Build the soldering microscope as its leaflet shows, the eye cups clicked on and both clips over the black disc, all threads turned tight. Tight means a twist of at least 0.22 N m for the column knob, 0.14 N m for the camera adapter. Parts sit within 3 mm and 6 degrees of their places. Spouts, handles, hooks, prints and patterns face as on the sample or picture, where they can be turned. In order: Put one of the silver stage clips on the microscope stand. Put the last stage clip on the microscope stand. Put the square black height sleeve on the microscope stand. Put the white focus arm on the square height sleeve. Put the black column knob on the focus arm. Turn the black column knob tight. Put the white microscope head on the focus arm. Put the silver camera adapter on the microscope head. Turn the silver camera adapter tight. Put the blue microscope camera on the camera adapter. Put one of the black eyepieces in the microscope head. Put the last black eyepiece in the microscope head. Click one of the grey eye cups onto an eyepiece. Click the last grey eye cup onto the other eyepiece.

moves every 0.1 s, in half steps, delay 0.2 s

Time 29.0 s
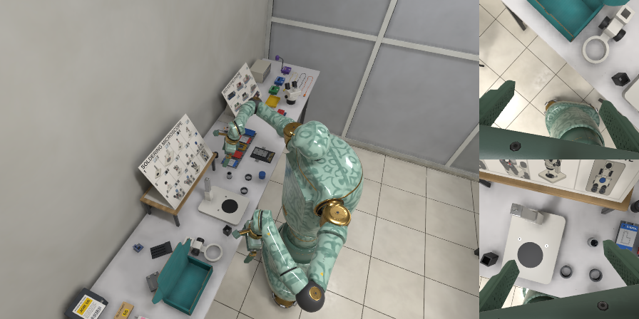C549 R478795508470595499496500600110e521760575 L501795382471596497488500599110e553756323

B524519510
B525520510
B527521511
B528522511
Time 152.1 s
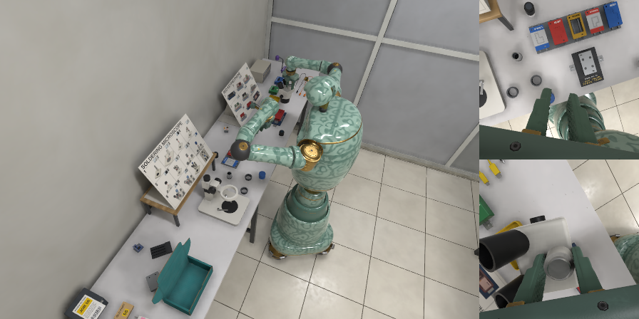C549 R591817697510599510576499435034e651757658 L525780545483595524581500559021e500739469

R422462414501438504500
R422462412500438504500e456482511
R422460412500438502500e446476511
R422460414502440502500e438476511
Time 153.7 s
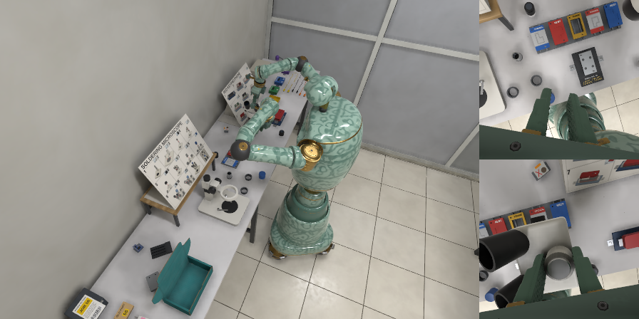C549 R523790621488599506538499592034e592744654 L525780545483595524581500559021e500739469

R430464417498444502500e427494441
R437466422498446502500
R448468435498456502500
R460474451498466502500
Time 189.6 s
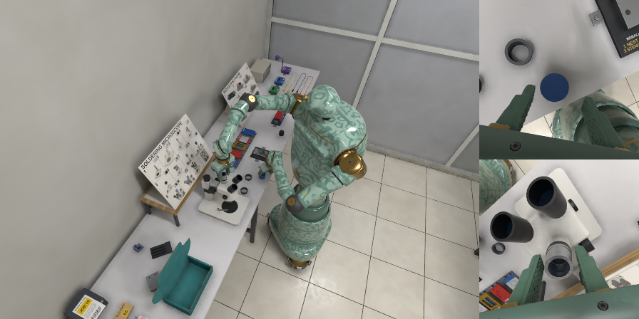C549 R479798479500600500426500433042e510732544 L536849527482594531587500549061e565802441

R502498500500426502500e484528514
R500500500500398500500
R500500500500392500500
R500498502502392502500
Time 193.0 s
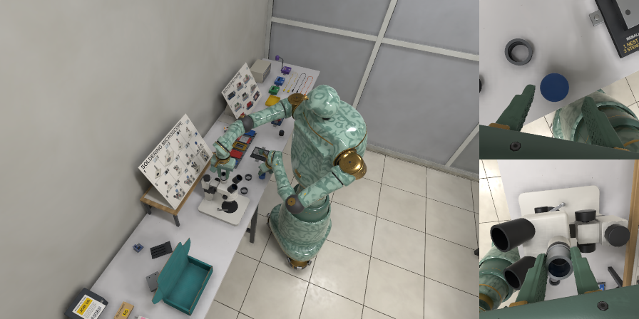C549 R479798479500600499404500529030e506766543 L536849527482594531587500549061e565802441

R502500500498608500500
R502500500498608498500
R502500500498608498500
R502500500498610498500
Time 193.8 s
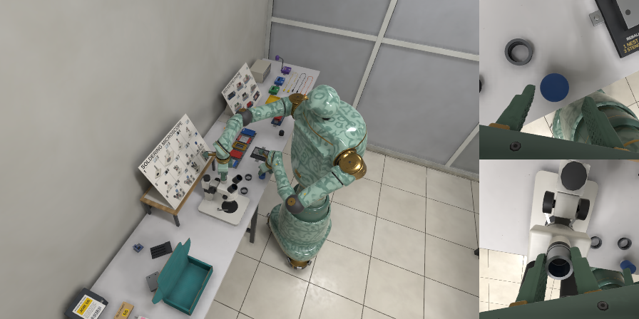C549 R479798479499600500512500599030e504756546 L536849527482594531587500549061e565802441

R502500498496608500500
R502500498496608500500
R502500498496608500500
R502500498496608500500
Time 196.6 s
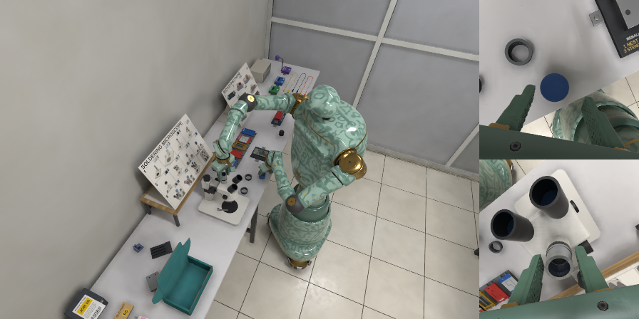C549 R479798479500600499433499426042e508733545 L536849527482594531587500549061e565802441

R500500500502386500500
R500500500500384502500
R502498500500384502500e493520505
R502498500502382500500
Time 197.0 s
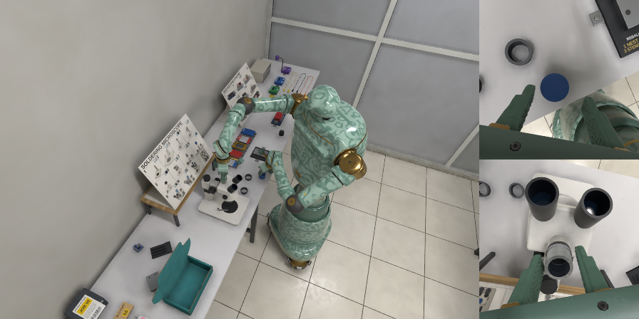C549 R479798479500600499511499401042e506740547 L536849527482594531587500549061e565802441

R502500500502384500500
R500500500502384502500
R500500500502384502500
R502500500502382502500
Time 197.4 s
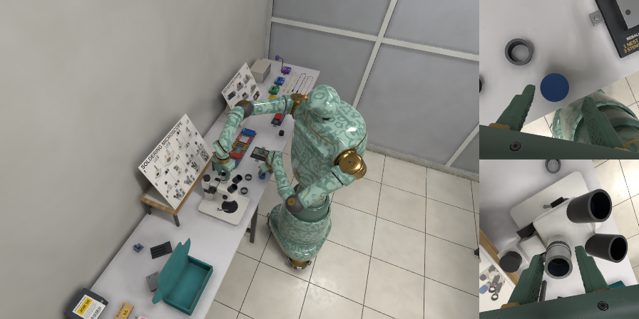C549 R479798479500600499584500446042e505745547 L536849527482594531587500549061e565802441

R502498500502384502500
R500498500502384500500
R500500500502384500500
R502500500500382502500
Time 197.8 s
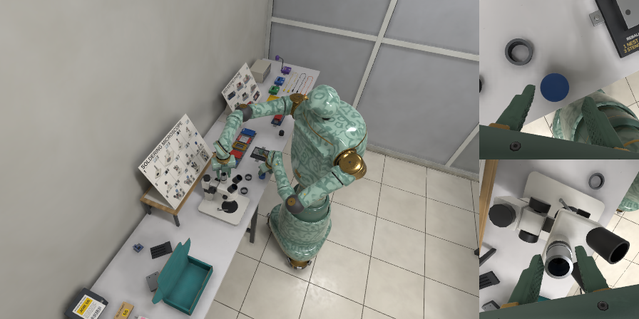C549 R479798479499600499595501531042e504751547 L536849527482594531587500549061e565802441

R502498500500382502500
R500498500502384502500
R502500498502384502500
R502500498502384502500
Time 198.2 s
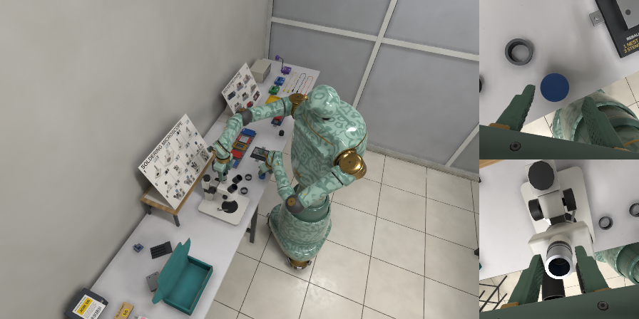C549 R479798479500600499536501593042e504758546 L536849527482594531587500549061e565802441

R500500500502394502500
R500500502502414500500
R502500500502442500500
R502498500500474500500
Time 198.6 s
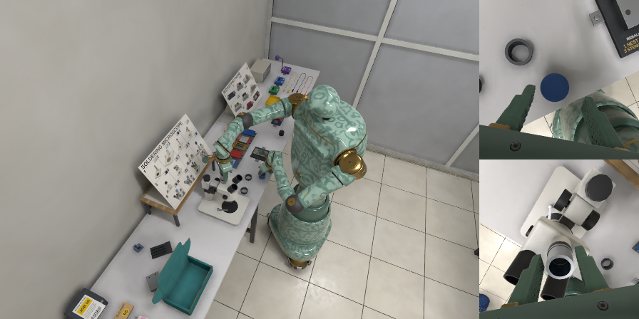C549 R479798479499600499453501588042e505763544 L536849527482594531587500549061e565802441

R500498500500494500460
R500498502500500500460
R500498500500502502463
R502498500
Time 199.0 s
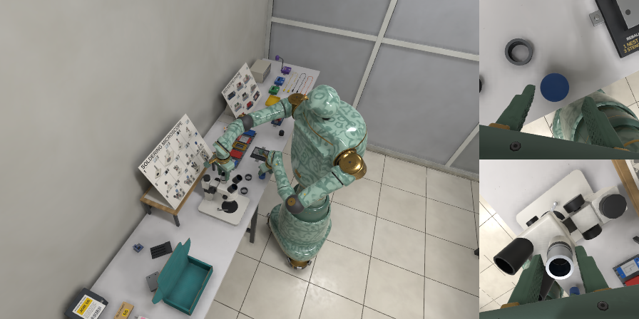C549 R479799479500600499431500572037e506764543 L536849527482594531587500549061e565802441

hold
R502498500500500500500
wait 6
R504498500500542500500
R504498500498586500500
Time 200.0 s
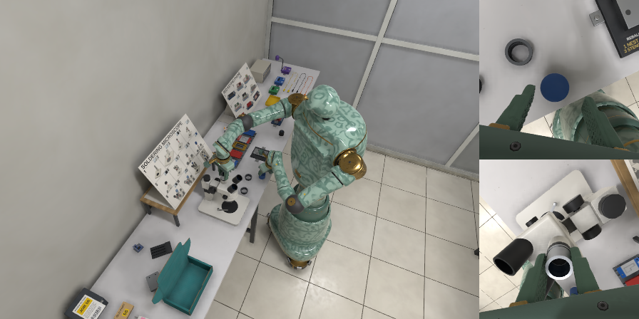C549 R479799479500600499432500573030e506764544 L536849527482594531587500549061e565802441

R504498500498600500500
R504500500498598498500
R502500500498600498500
R502500500498602500500
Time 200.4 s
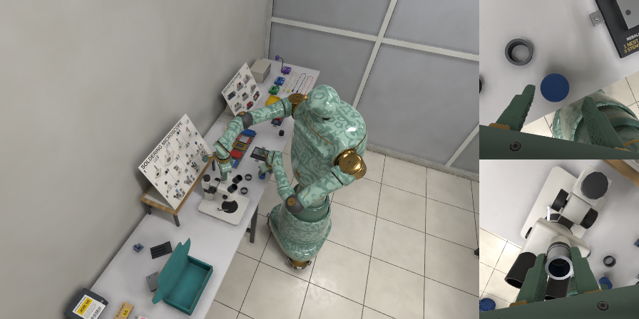C549 R479798479499600500476500597030e505761545 L536849527482594531587500549061e565802441

R502500500496602500500
R502500498496600500500
R502500498496600500500
R502500498496600500500
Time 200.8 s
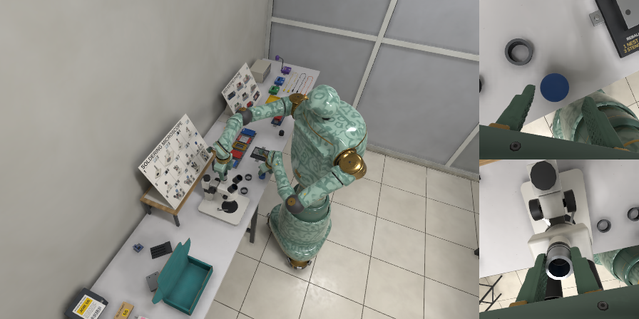C549 R479798479499600500551500586030e504755546 L536849527482594531587500549061e565802441

R502500498498600500500
R502500498498602500500
R502500498498600500500
R500500498498600500500
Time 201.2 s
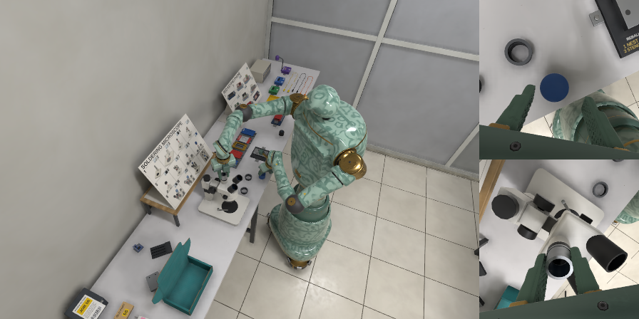C549 R479798479500600500596500527030e504750547 L536849527482594531587500549061e565802441

R500500498498600500500
R500500498498600500500
R500500500498602500500
R500500500498598500500
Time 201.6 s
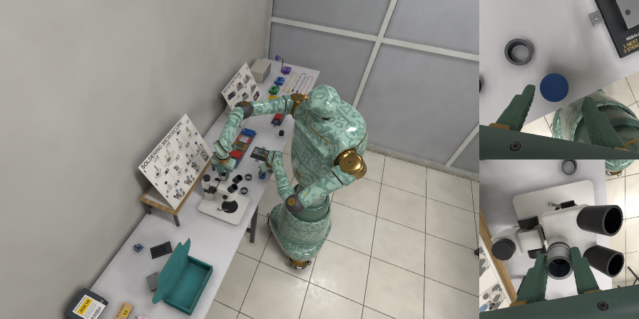C549 R480798479500600500588500453030e505745547 L536849527482594531587500549061e565802441

R500500500498582500500
R500500500498566502500
R500504500498550502500
R498508500498534500500
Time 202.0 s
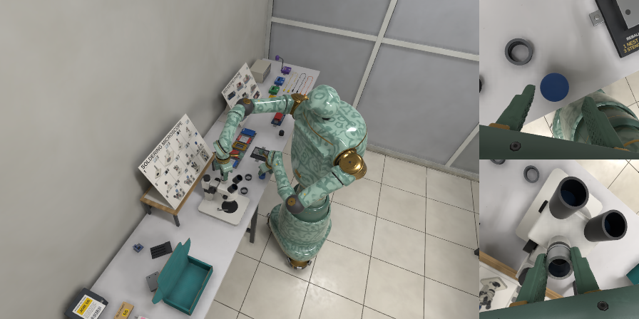C549 R480798479500600500536500407030e506741547 L536849527482594531587500549061e565802441

R498510500498518500500
hold
R498510500500500500500
hold
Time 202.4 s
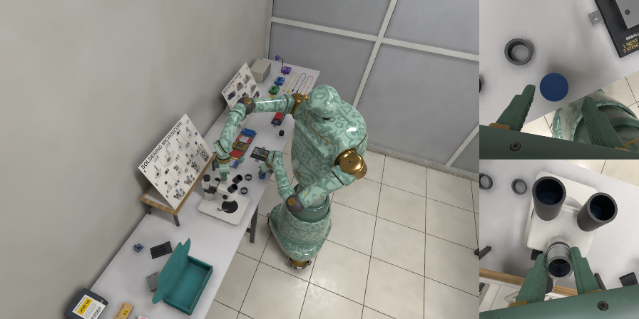C549 R480798479500600499508499400030e506739547 L536849527482594531587501549061e565802441

hold
R500510502500530500500
R500510502498556500500
R500510502498542500500
hold
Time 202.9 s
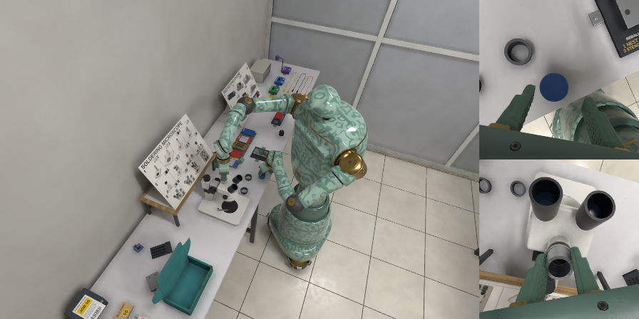C549 R480798479499600500498499400030e507738547 L536849527482594531587500549061e565802441

hold
hold
R500510500500508500500
R500510500500516500500
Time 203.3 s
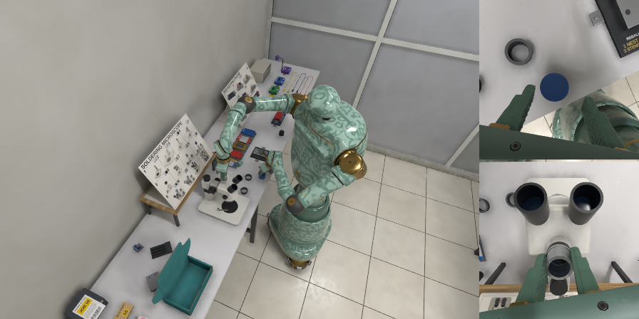C549 R480799479499600499480499402030e507737547 L536849527482594531587500549061e565802441

R500510500498514500500
hold
hold
R500504502 L494506497
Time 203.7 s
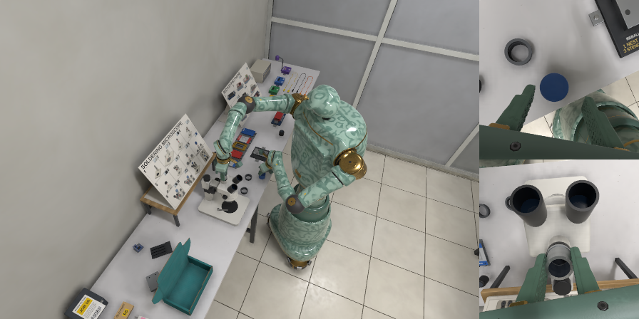C549 R480799479499600500472499404030e507737546 L536849527482594531587500549061e565802441

R500500502500500500512 L491512495
L490516499
R500496500 L494520503
R502482500 L495528509502500500500
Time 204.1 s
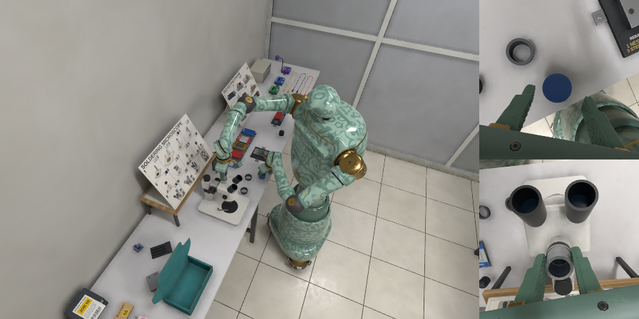C549 R479799479499600500472500404042e507737546 L535850526482594531587500549061e565803441

R502466500498498500500 L494536513
R497454508498494500500 L495534511500500500500
R489454521500486498514 L495526509
R479468538500474496500
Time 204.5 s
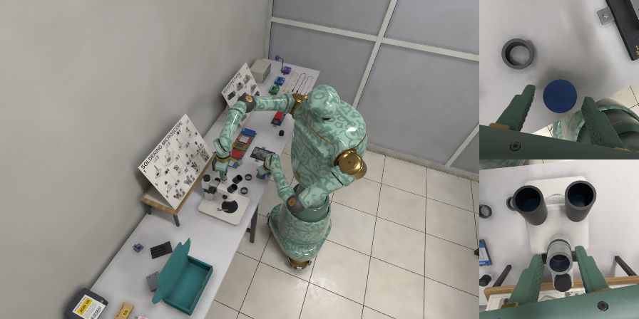C549 R479795479499600499472499404042e507735547 L533857528483593531587500549061e567805443

R471484555500460496500 L500504502500500500460
R460490576501448494500 L500500500500500500460
R455492589501440492500 L502500500500500500460
R454492595503436492500 L502498500500500500490
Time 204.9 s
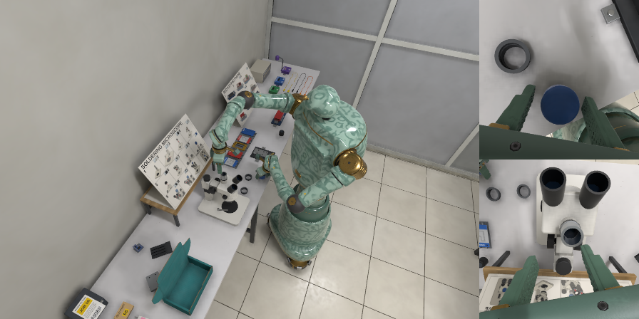C549 R475788487502600499492499400056e506733553 L533860529483593531587500549050e567807445

R455490599503432494500 L502498500500500500490
R468492599505432495500 L500500500500500500490
R481494604507434495500 L500500500
R497496606507434495500
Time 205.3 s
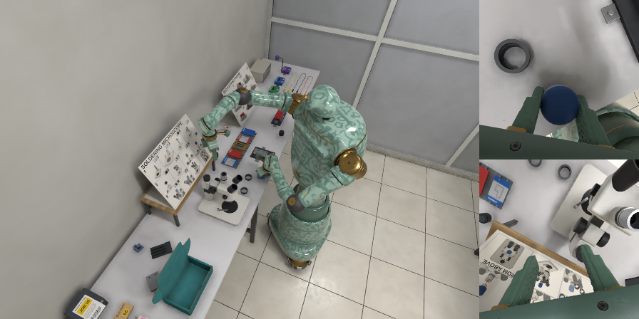C549 R465786508507600502539499408056e503738566 L533860529483593531587500549040e567807445

R507498610507432495500
R513498610509434495500
R515498611509434495500
R517498611508434497500
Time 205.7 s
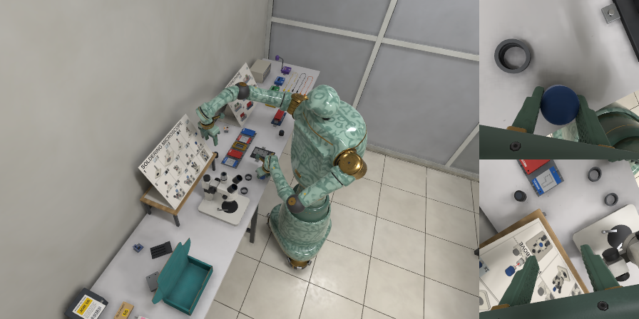C549 R463785531507599509579500439056e502740583 L533860529483593531587500549040e567807445

R515500611508434497500
R512510602510432499500e532516581
R510524586510434499500e534524571
R508544563510434501500e529540558
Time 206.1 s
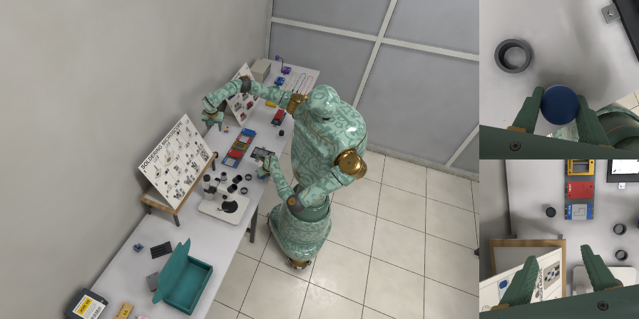C549 R465785556502598518599500486056e507744603 L533860529483593531587500549040e567807445

R503564541508434501500e523558543
R499586522508432503500e522566537
R495604507508432503500e519568527
R494604499507434505500e520564521
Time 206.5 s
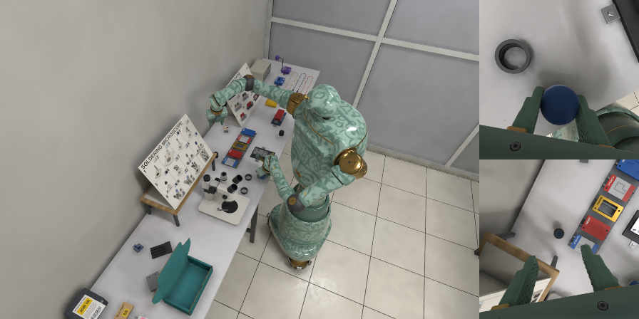C549 R467794571491597522593500536056e514753616 L533860529483593531587500549040e568806445

R496608498505432505500
R499608496503432506500
R497608494503432506500
R497604494503434506500
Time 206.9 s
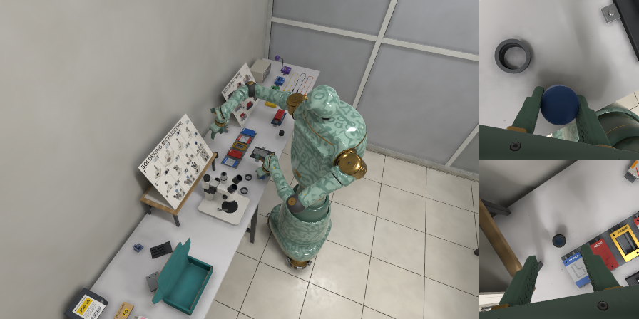C549 R465818572478596519564499577056e518767621 L533860529483593531587500549040e567807445

R497596494501440506500
R499582494499450506500
R500560496499462506500
R500534498500478504500
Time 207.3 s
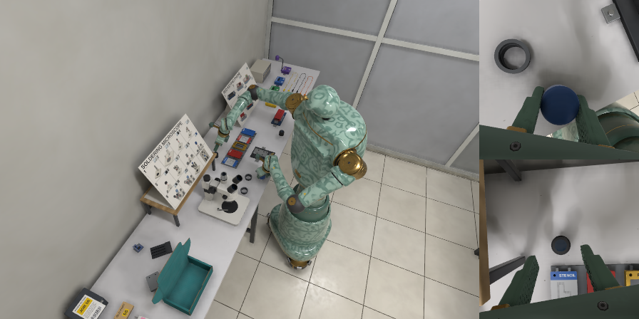C549 R465841571467594508520499598056e524775625 L533860529483594531587500549040e567807445

hold
hold
hold
hold
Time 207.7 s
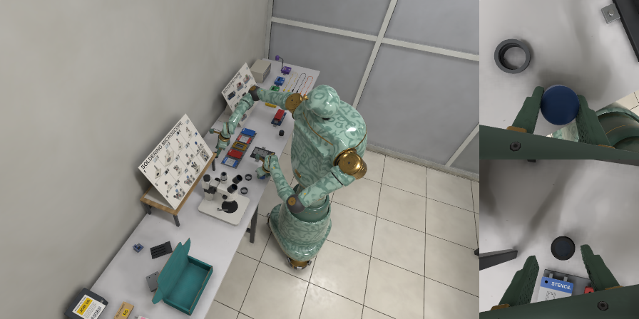C549 R464849570463593501501499600056e525777626 L533860529483594531587500549040e567807445

hold
R500500500
R498500500
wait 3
L500482500
